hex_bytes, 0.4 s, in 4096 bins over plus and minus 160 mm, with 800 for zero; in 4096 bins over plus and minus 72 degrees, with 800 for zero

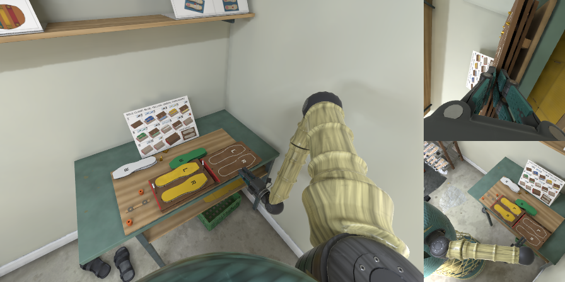R 175 786 602, -52 0 85, 0 100 0, 8. Base. Camera 846, 0 68 74, 100 0 0

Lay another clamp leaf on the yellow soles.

8047FF751800800800FF8800800800
